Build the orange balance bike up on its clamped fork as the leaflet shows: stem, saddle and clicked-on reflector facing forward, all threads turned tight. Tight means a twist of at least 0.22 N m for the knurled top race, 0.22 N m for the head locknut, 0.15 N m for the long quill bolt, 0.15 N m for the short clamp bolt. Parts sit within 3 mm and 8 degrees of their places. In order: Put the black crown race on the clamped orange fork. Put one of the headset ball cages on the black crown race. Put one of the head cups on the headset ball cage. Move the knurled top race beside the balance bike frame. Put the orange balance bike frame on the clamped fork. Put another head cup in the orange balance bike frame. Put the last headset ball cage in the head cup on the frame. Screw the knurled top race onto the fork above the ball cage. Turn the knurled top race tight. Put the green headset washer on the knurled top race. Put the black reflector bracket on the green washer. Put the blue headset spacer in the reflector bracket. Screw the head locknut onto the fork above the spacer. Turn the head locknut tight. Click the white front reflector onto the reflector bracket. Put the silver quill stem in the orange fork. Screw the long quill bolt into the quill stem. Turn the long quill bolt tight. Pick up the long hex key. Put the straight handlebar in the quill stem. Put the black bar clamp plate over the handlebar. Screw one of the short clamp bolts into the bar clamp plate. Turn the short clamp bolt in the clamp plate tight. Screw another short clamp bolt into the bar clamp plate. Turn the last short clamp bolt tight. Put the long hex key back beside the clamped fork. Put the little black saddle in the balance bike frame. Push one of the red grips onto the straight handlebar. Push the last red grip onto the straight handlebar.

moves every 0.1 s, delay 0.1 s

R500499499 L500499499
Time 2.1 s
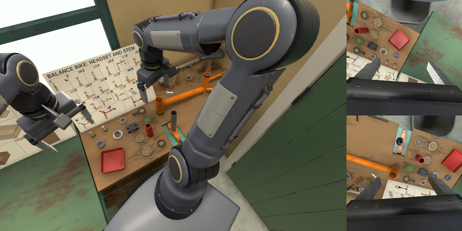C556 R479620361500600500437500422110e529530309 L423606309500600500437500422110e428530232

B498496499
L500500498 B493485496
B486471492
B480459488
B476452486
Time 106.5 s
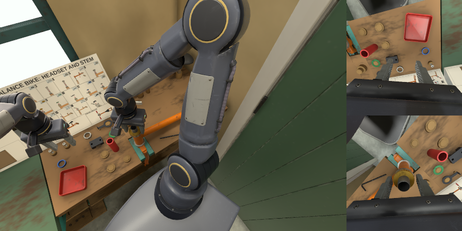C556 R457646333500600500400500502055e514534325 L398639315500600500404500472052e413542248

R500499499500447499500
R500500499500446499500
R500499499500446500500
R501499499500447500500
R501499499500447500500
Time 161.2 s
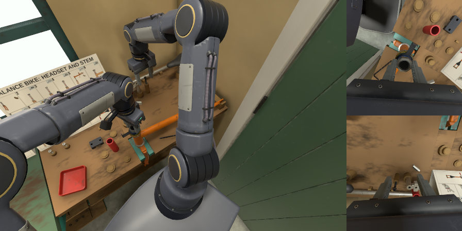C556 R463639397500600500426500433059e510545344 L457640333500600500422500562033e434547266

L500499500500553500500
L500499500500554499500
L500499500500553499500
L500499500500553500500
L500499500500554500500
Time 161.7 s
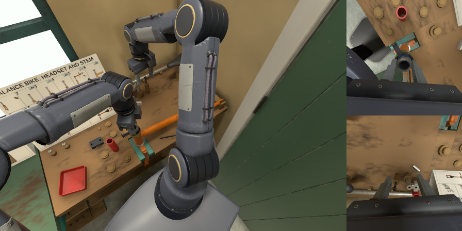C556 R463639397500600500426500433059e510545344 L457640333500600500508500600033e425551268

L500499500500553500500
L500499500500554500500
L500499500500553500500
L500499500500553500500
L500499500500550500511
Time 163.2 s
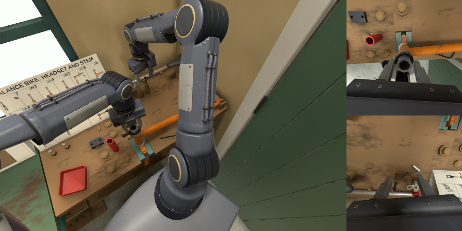C556 R463639396500600500426500433059e510545343 L457640333500600500586500552044e417557270

L500499499500448500500
L500499499500447500500
L500499498500447500500
L501499499501448500500
L500500499500449500500
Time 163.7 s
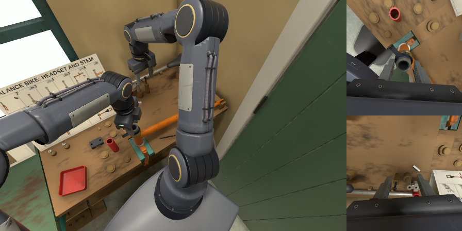C556 R463639396500600500426500433059e510545343 L457640333500600500504500600044e424552268

L500499499500448500500
L500499498500448500500
L501499498500448500500
L500499499500448500500
L500499499500447500500
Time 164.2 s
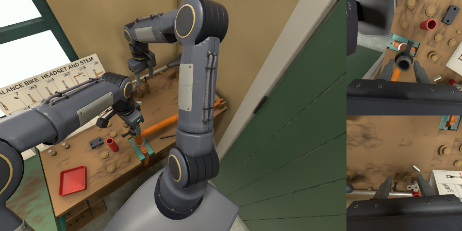C556 R463639396500600500426500433059e510545343 L457640333500600500419500559044e433548266

L500499499500448500500
L500499498500448500500
L500499498500448500500
L500500498500447500500
L500500499500447500500
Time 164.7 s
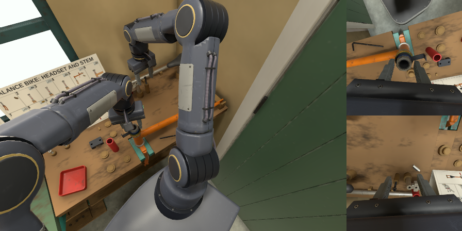C556 R463639396500600500426500433059e510545343 L457640333500600500406500465044e442545264

L501499499500449500500
L501499499500447500500
L500499499500447500500
L500499499500447500500
L500500498500448500500
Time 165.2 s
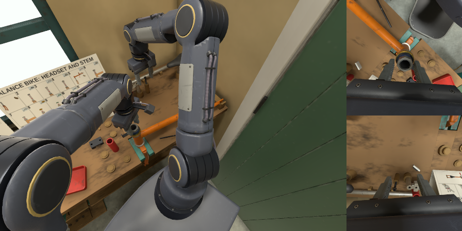C556 R463639396500600500426500433059e510545343 L457640333500600500476500403044e452545264

L500500498500448500500
L500499498500447500500
L500499499500447500500
L500500499500452500500
L500499499500470501500
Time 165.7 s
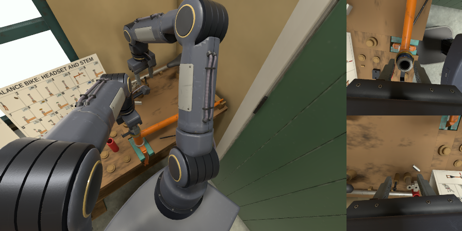C556 R463639396500600500426500433059e510545344 L457640333500600500567500426044e462546263

hold
hold
L500500498500500500479
hold
hold
hold
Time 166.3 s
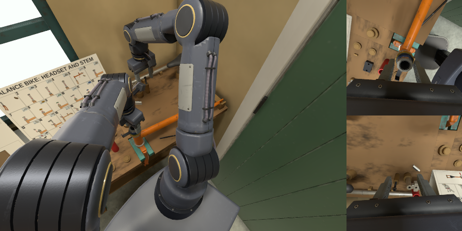C556 R463639396500600500426500433059e510545343 L457640333500600500580500439040e465546263

hold
hold
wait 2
L499499499501523500500
L499499499501545500500
L499499499501554500500
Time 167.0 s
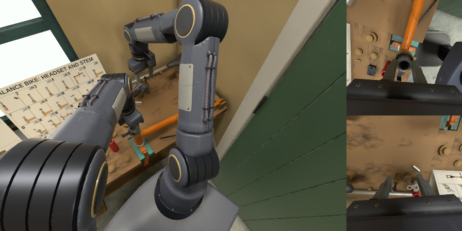C556 R463639397500600500426500433059e510545344 L457640333500600499564500423033e463546263

L499499500501554500500
L499499500501555500500
L499499500501555500500
L499499500500555499500
L499499500500555499500
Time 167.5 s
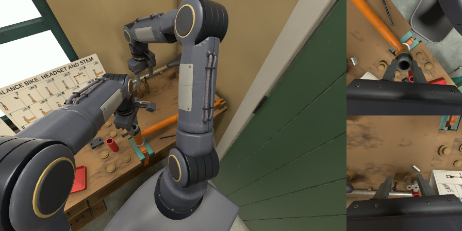C556 R463639397500600500426500433059e510545344 L457640333500600500468500405033e453545264

L499499500501554500500
L499499500501555500500
L499499500501555499500
L499499500501555499500
L499499501501555500500
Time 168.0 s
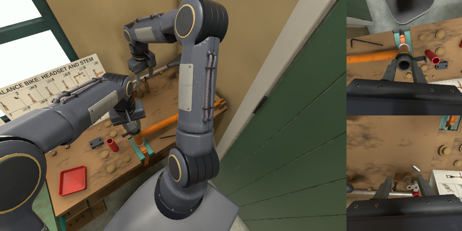C556 R463639397500600500426500433059e510545344 L457640333500600500403500477033e442545265

L499499501501556499500
L499499501500555499500
L500499501500555500500
L500499500501555499500
L500499500501553499500
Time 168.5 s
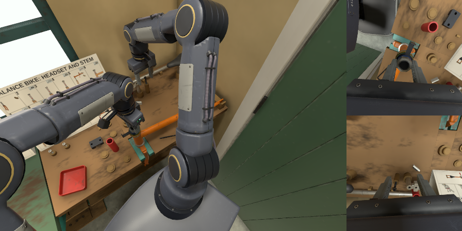C556 R463639397500600500426500433059e510545344 L457640333500600500429500570033e433548266

L500499500500539500500
L500499500500522500500
L500499500500515500500
L500499500500514500500
L500499500500514500500
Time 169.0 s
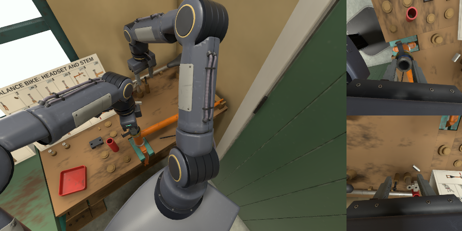C556 R463639397500600500426500433059e510545344 L457640333500600500477500597033e427550267

L500499500500514500500
L500499500500513500500
L500499500500514500500
L500499500500514500500
L500499500500514500500
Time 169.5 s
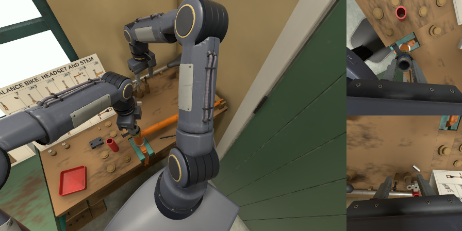C556 R463639397500600500426500433059e510545344 L457640333500600500502500600033e425551268

L500499500500513500500
L500499500500513500500
L500499500500514500500
L500499500500514500500
L500499500500514500500
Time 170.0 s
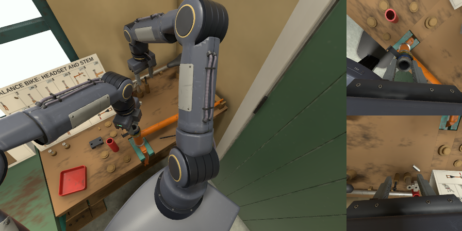C556 R463639397500600500426500433059e510545344 L457640333500600500527500596033e423553268

L500499500500514500500
L500499500500514500500
L500499500500514500500
L500499500500513500500
L500499500500513500500
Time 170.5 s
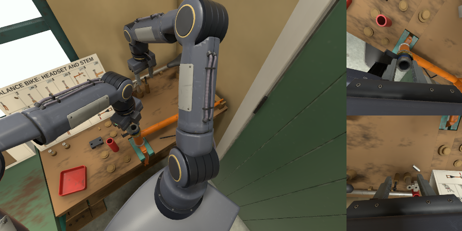C556 R463639397500600500426500433059e510545344 L457640333500600500548500588033e421554269

L500499500500511500500
L500499500500507500500
L500499499500499500500
hold
hold
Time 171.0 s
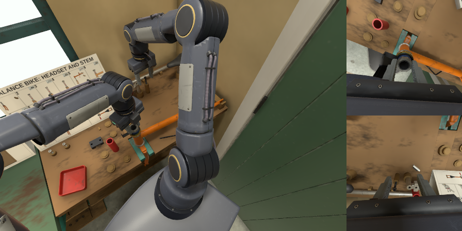C556 R463639397500600500426500433059e510545344 L457640333500600500559500581033e420555269

hold
hold
L500499499500504500500
L500499499500508500500
L500499499500507500500
hold
